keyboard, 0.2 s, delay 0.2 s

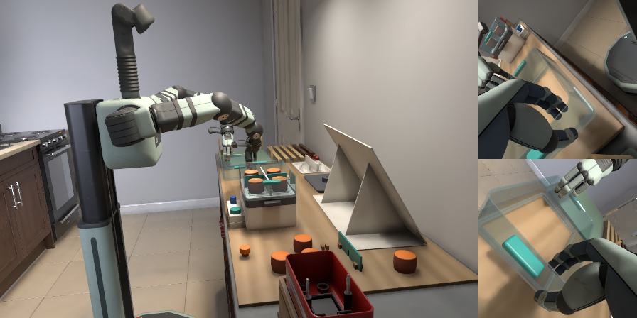R 26 399 1507, -1 100 0, -9 0 100, 32, tips 13 17 104, 20 61 105, 5 62 105, -9 34 55. L -81 398 1705, 0 100 0, -10 0 100, 22, tips 12 -22 104, 20 -57 105, 5 -56 105, -8 -34 55. Base. Camera 462, -1 23 97, 100 6 0

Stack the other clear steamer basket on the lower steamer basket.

R> x9 thumb 0 4 -1 index 0 1 -1 middle 0 0 -1 ring 1 0 -2
